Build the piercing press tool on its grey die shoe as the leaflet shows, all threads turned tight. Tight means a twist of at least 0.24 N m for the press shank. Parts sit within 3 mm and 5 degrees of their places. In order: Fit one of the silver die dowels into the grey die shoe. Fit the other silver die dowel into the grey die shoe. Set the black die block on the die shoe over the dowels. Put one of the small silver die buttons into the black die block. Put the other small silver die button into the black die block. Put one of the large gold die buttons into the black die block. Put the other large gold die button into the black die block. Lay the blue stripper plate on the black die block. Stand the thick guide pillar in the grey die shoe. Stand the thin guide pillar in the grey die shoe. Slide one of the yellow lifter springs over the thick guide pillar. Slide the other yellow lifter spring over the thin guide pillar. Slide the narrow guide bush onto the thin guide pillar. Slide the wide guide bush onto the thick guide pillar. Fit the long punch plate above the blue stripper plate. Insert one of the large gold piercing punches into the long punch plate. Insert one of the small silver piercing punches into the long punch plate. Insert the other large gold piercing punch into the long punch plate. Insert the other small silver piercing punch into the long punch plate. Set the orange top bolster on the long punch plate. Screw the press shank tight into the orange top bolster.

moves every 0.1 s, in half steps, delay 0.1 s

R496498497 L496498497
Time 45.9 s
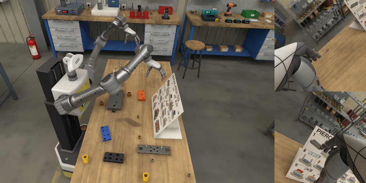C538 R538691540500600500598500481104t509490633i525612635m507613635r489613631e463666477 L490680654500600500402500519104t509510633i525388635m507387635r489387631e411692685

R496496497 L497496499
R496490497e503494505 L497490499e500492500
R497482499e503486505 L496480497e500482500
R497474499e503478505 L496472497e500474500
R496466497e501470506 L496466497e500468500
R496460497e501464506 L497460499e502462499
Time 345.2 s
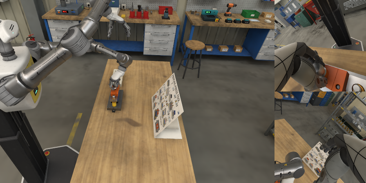C538 R472612537500600500597500524104t509490633i525612635m507613635r489613631e430587449 L462719539499600500552500586029t515471634i526426636m506426635r489454561e398652593

L495496498499388498500r500501506
L496498497499392498500m501499500r500501506e432472562
L496498495499398498500i500500499r500501506
L497498495498410496500r500501505
L497498493496422497500i500501500
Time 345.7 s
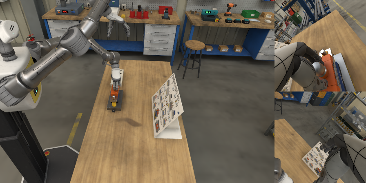C538 R471612537500600500597500524104t509490633i525612635m507613635r489613631e430587449 L462719540499600502466498594037t514475634i526422635m507422635r489455568e384646606

L495498494496426497500
L495500494499426498500
L495500494499416498500
L497500493501404497500
L499498494501394497500
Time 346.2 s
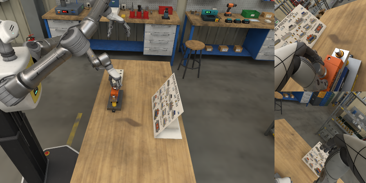C538 R471612537500600500597500524104t509490633i525612635m507613635r489613631e430587449 L462719539499600500408499540037t514476634i526423635m507422635r489456571e377654610

L502498495501396497500
L500498496503412496500
L498500496504434498500
L498498496502464499500
hold
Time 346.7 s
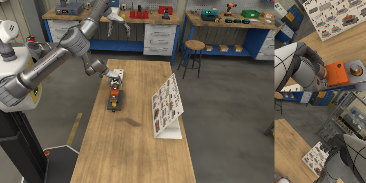C538 R472612537500600500597500524104t509490633i525612635m507613635r489613631e430587449 L462719538500600499406500465037t514476634i526423635m507422635r489456571e384666602

hold
hold
L498498496i500502500m500502500
L497498495t501497500i500505500m500505500
Li500505500
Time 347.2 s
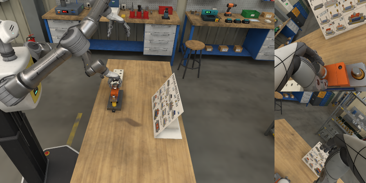C538 R471612537500600500597500524104t509490633i525612635m507613635r489613631e430587449 L462718538500600500407500463036t514476634i526424635m507423635r489456571e385666602

L496498497500502500500t500497501i500505500m500505500
Lt500497501i500505500m500505500
L496498497500506500500t501497500i500501500m499500500
L496498497502524499500t500499500i500502500m500501500e490484511
L496498497502548499500t501492498i499505499m500505498r500500499
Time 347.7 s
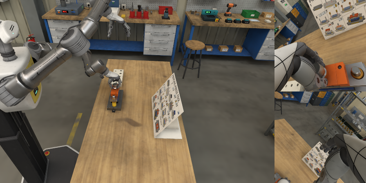C538 R471612537500600500597500524104t509490633i525612635m507613635r489613631e430587449 L462719538500600500405500467028t515472634i526428636m507427636r489456571e384664603

L496498497500576500500t501485496i499509497m500509497r500500497
L496500500499598503500t502480494i498511497m499511496
L496498500498606501500t501481495i498511497r500500497e475434527
L496498500497604499500t501482495r500500497
L497498499497592499500t501483495r500500497
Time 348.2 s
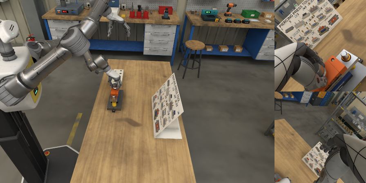C538 R471612537500600500597500524104t509490633i525612635m507613635r489613631e430587449 L462719538500600501410499544024t515469634i526429636m506429635r489456567e377650610

L498498501498580501500t501483495r500500497
L499498503498572501500t501483495r500499497
L501498502500572500500t500483495r500499497
L500498500500582500500t500483495r500499497
L500498500499594503500t500483495r500499498
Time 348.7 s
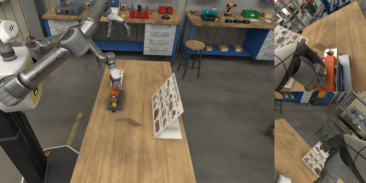C538 R471612537500600500597500524104t509490633i525612635m507613635r489613631e430587449 L462719539501600501462500593024t515469634i526429636m506429635r489455562e384643606

L500498500499604503500t500483495
L502498499501610502500t500483495r500499499
L501498497501612502500t500484495e585520410
L501498497501608502500t499484495
L501498497503588501500t499484495
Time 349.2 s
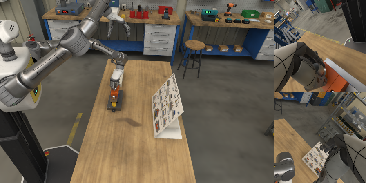C538 R471612537500600500597500524104t509490633i525612635m507613635r489613631e430587449 L462719539500600499555501584024t515469634i526429636m506429635r489454560e402650588

L499496498503566501500t499483495
L499496498503536501500t499483495
Lt499483495
Lt499484495
Lt499483495i499512496
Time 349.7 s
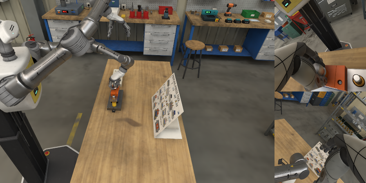C538 R471612537500600500597500524104t509490633i525612635m507613635r489613631e430587449 L462719539500600499583501556024t515469634i526429636m506429635r489454560e407651581

Lt499487496i499509497m501508497
Lt500496499i499503499m500503499
L499498498500496500500t500501500i499499500m499500500
L499498498500478500500m499499500e495496507
L497498499500454500500t500501500i500499500
